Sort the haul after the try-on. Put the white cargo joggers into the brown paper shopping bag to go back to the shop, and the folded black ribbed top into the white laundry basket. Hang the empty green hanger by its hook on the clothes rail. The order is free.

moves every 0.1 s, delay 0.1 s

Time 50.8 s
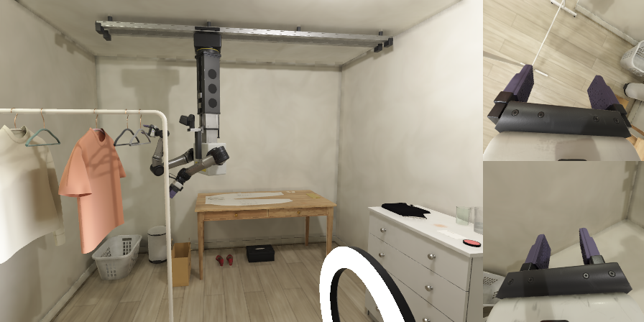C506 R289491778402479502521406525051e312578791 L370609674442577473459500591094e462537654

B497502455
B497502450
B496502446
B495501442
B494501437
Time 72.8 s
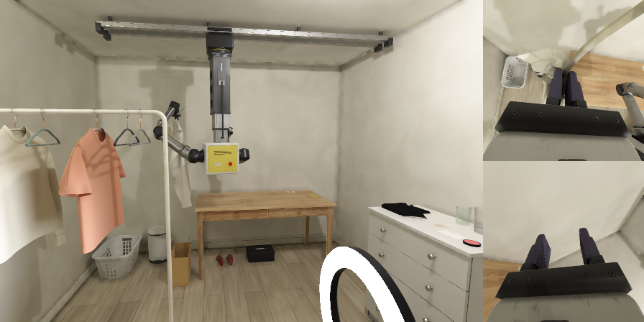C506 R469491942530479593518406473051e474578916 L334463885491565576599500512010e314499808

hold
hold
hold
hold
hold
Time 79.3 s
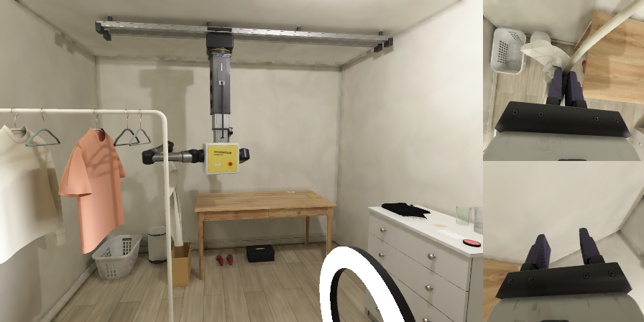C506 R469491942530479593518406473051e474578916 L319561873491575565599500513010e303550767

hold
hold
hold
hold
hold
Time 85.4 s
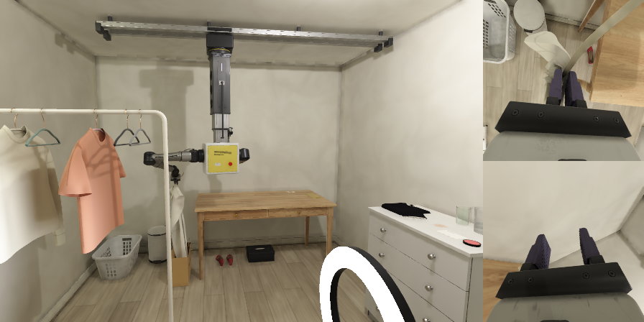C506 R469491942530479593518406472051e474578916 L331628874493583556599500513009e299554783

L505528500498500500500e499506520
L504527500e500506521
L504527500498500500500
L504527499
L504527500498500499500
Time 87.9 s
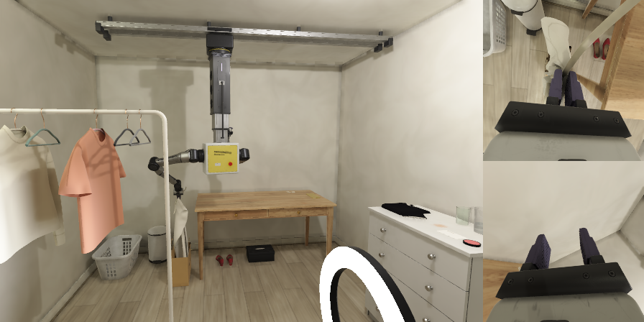C506 R469491942530479593518406473051e474578916 L337664874493586550599500513009e301568806

hold
hold
hold
hold
hold
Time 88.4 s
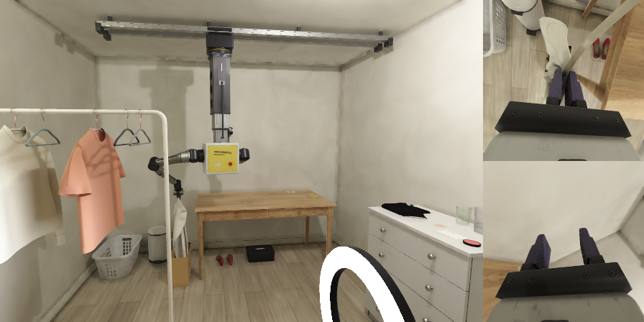C506 R469491942530479593518406473051e474578916 L337664874493586550599500513009e301568806

hold
hold
hold
hold
hold
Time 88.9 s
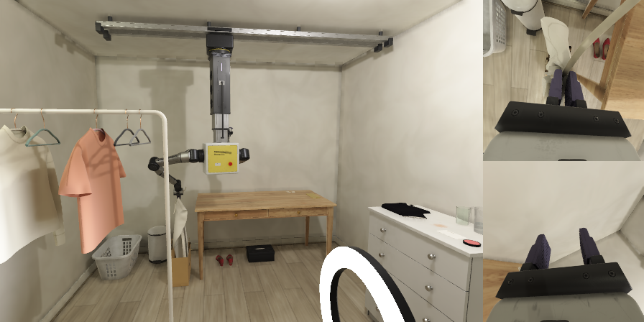C506 R469491942530479593518406473051e474578916 L337664874493586550599500513009e301568806

hold
hold
hold
hold
hold
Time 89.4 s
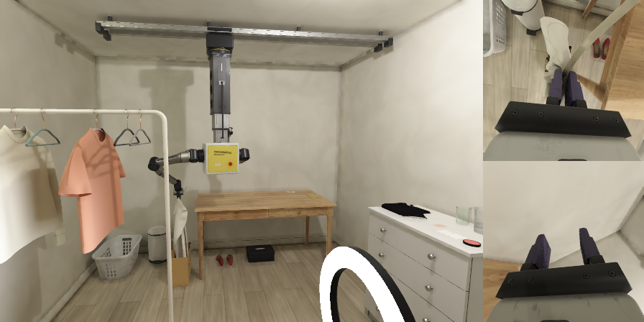C506 R469491942530479593518406473051e474578916 L337664874493586550599500513009e301568806

hold
hold
hold
hold
hold
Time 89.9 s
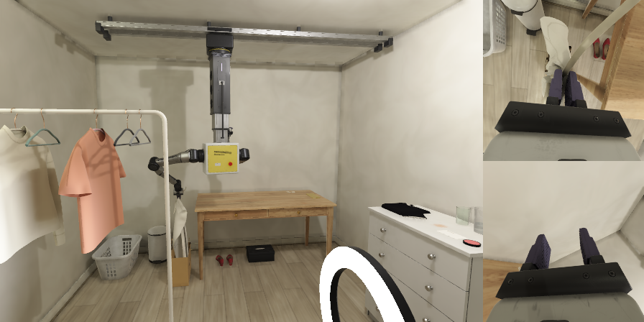C506 R469491942530479593518406473051e474578916 L337664874493586550599500513009e301568806

hold
hold
hold
hold
hold
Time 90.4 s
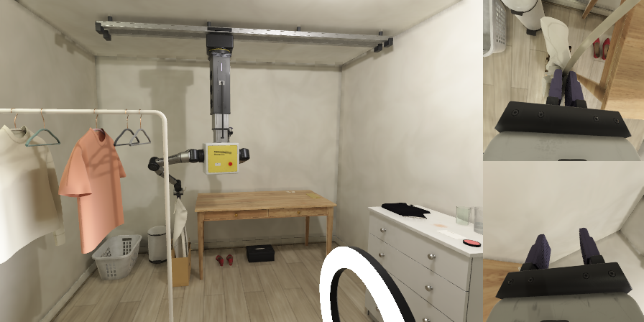C506 R469491942530479593518406473051e474578916 L337664874493586550599500513009e301568806

hold
hold
hold
hold
L500502499
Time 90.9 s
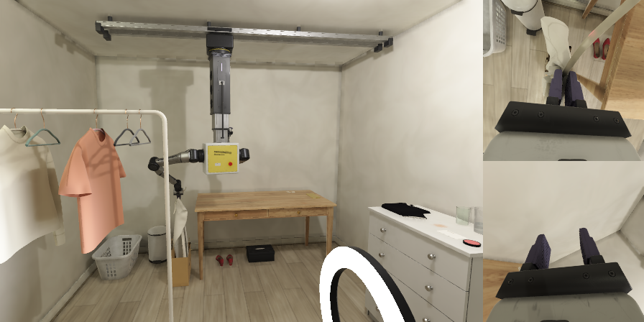C506 R469491942530479593518406473051e474578916 L337664874493586550599500513009e301568806

L500506499499500500500
L500512500
L500517500499500499500
L501521499
L501524499499500500500
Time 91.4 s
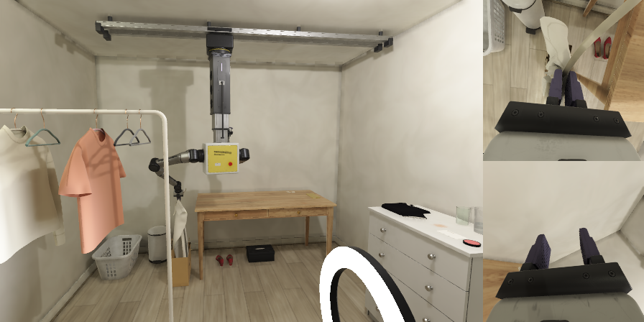C506 R469491942530479593518406472051e474578916 L337670874494587549599500513009e302571808

L501525500498500500500
L500525500
L500525500499500500500
L501525499498500500500
L501525500
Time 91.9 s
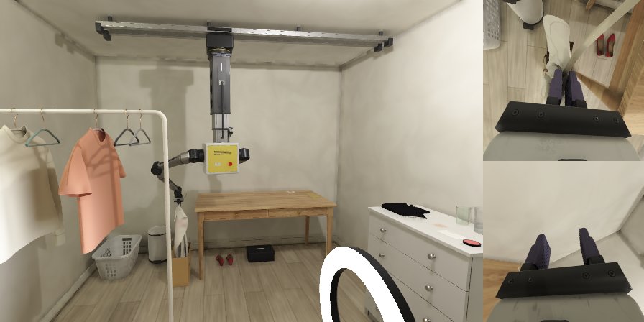C506 R469491942530479593518406473051e474578916 L337684874494588547599500513009e305580813

L500525500499500500500
L500525499499501500500
L501525499498500500500
L500525499498500500500
L501525500
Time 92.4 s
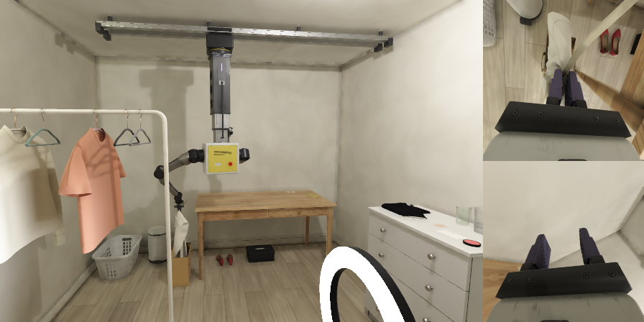C506 R469491942530479593518406473051e474578916 L338699874494589545599500513009e310590818

L501525499499500500500
L501525499498500500500
L500525500
L500524500499500499500
L500525499
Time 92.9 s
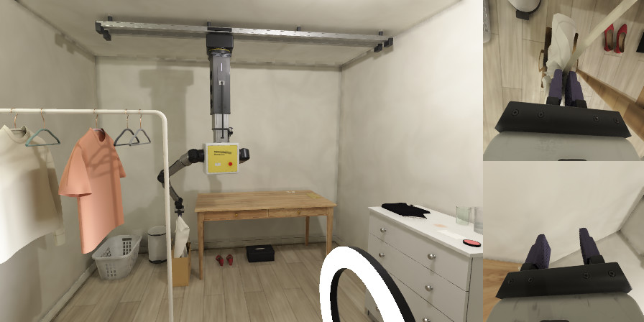C506 R469491942530479593518406473051e474578916 L338713874494590543599500513009e317600821

L500525499498500500500
L501522500
L501518501
L500513499499500500500
L499508499
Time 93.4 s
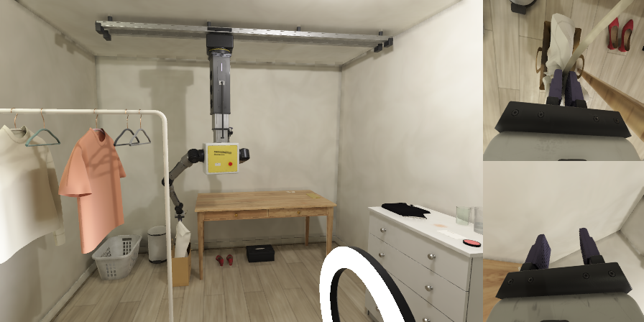C506 R469491942530479593518406472051e474578916 L339726874495591541599500513009e326610823

L500503500
hold
hold
hold
hold
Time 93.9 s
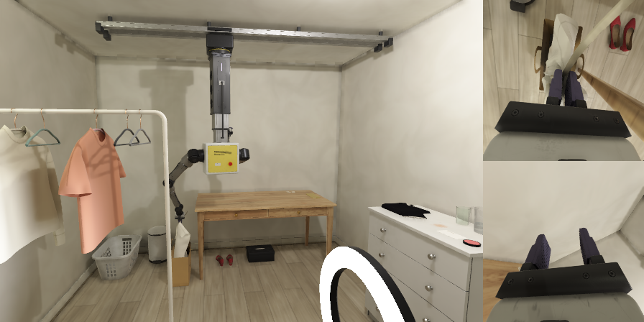C506 R469491942530479593518406473051e474578916 L339728874495591540599500513009e328612824

hold
hold
hold
hold
hold
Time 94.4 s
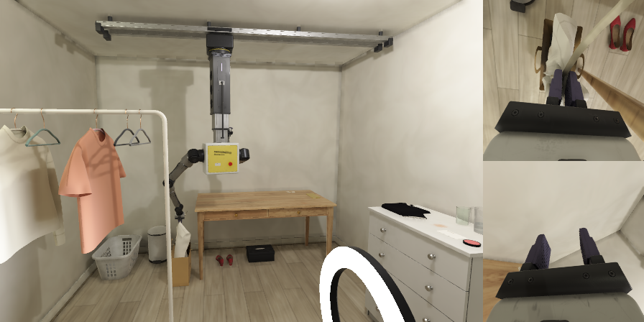C506 R469491942530479593518406473051e474578916 L339728874495591540599500513009e328612824

hold
hold
hold
R500501500 L500500500
R500505500e501505500 L500504500e500503502
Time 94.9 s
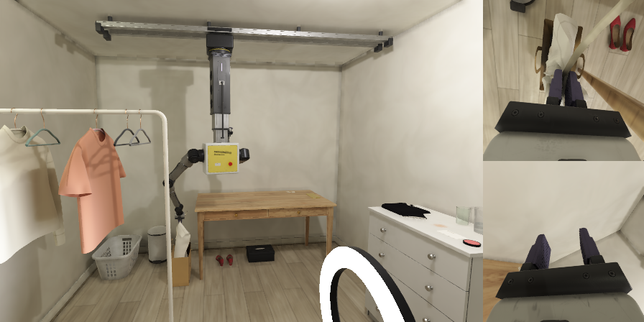C506 R469491942530479593518406472051e474578916 L339728874495591540599500513009e328612824

R500511500e501511500 L500511500e500510502
R500517500e500517500 L500517500e499516501
R500522500e500522499 L500522499e501521500
R500526500e501526498 L500525500e504524500
R500523500e501523499 L500522500e502522500
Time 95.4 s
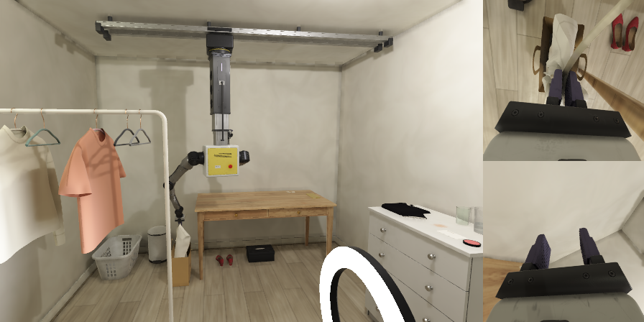C506 R469498942530479593518406473051e475586916 L338736874495591540599500513009e328619824

R500520500e500520500 L500519500e499519501
R500519500e500519500 L499519500e499519501
R500520500e500520500 L499520500e500520500
R500520500e500520500 L500520500e500519500
R500520500e500520500 L500519500e499519500
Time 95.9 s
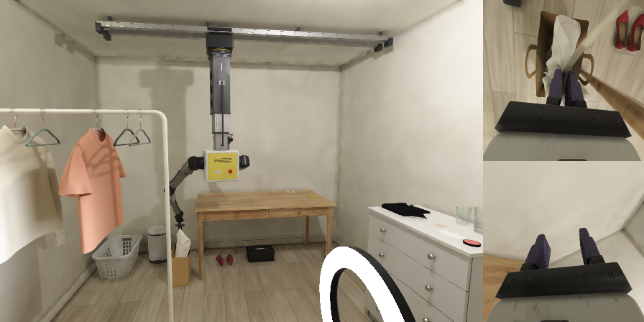C506 R469510942530479593518406472051e475598916 L338748874495591540599500513009e329631824

R500519500e500520500 L500518500e498518500
R500519500e499519500 L500518499e498518500
R500520500e500520500 L500519499e499519501
R500520500e500520500 L499519500e500519501
R500519500e500519500 L500518501e499519501
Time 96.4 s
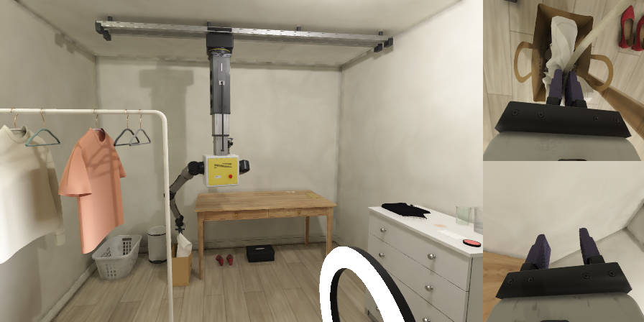C506 R469521942530479593518406472051e475609916 L339759874495591540599500513009e329642824

R500515500e499515501 L500516500e496516500
R500510501e499510502 L499511500e494512500
R499504500 Le496505500
R499501500
hold
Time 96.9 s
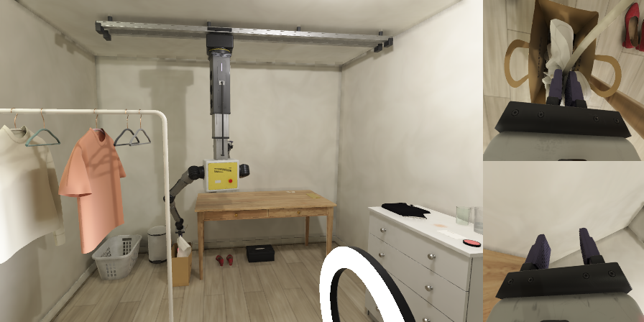C506 R469528942530479593518406472051e474615916 L338766874495591540599500513009e327649824

hold
hold
hold
L500500500
hold
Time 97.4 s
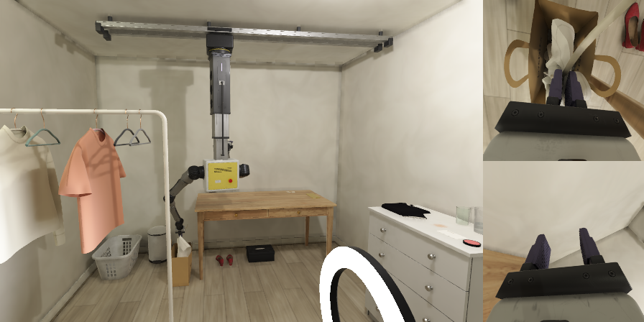C506 R469528942530479593518406472051e474616916 L338766874495591540599500513009e328649824

hold
hold
hold
hold
hold
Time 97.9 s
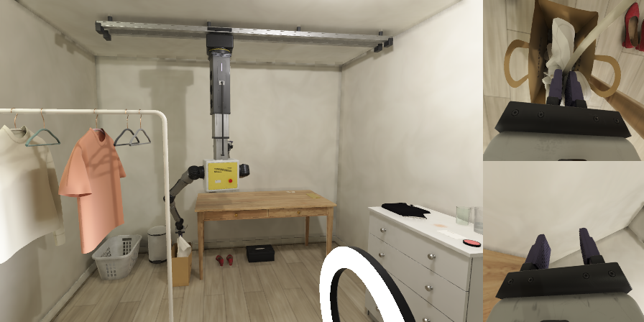C506 R469528942530479593518406472051e474616916 L338766874495591540599500513009e328649824

hold
hold
hold
hold
hold
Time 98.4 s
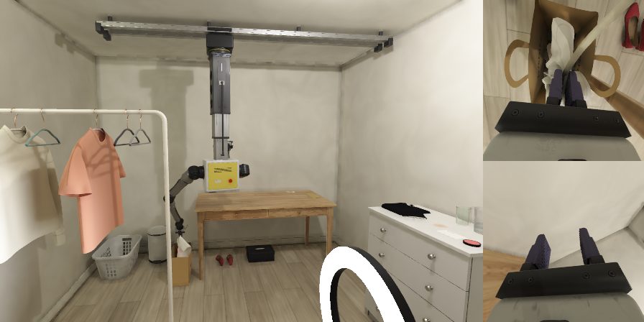C506 R469528942530479593518406472051e474616916 L338766874495591540599500513009e328649824

hold
hold
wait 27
L499501501
L498502502
L497504503500499500500
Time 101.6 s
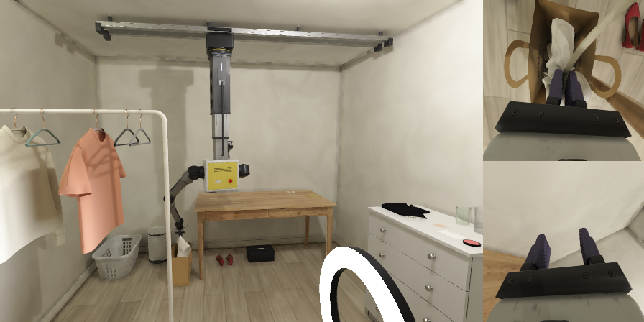C506 R468528942530479593518406473051e474616916 L338766874495591540599500513009e328649824

L496505505500498500500
L495507506500498500500
L494508507500498500500
L494507506500498500500
L495506505
